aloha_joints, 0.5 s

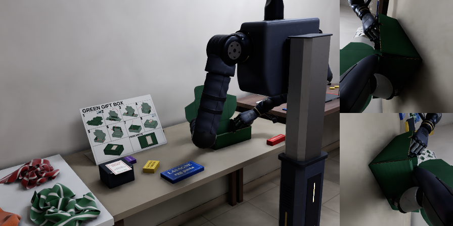R joints 17 51 -56 85 123 -26 -135, 463 -207 30, 59 18 -79, -12 98 13, 10, tips 15 38 123, 21 63 125, 4 62 125, -12 62 121, -27 62 109. L joints 0 18 -32 92 52 -35 -93, 453 39 27, 61 -11 -78, 3 99 -12, 6, tips 13 -37 123, 21 -57 124, 4 -59 124, -12 -61 121, -27 -63 109. Torso joints 830. Base. Camera -809 959 658, 84 -47 -28, -51 -86 -7
[0.005, 0.316, -0.558, 1.606, 0.914, -0.606, -1.616, 0.06, 0.013, -0.037, 0.123, 0.021, -0.057, 0.124, 0.004, -0.059, 0.124, -0.012, -0.061, 0.121, -0.027, -0.063, 0.109, 0.303, 0.889, -0.980, 1.490, 2.146, -0.448, -2.359, 0.10, 0.015, 0.038, 0.123, 0.021, 0.063, 0.125, 0.004, 0.062, 0.125, -0.012, 0.062, 0.121, -0.027, 0.062, 0.109, 0.830, 0.000, 0.000, 0.000]

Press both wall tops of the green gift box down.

[0.012, 0.329, -0.586, 1.559, 0.982, -0.550, -1.708, 0.01, 0.016, -0.048, 0.120, 0.021, -0.053, 0.123, 0.004, -0.059, 0.124, -0.012, -0.061, 0.121, -0.027, -0.063, 0.109, 0.434, 0.862, -1.043, 1.360, 2.211, -0.689, -2.254, 0.00, 0.020, 0.068, 0.107, 0.020, 0.044, 0.118, 0.005, 0.053, 0.122, -0.012, 0.059, 0.120, -0.027, 0.061, 0.109, 0.828, 0.000, 0.000, 0.000]
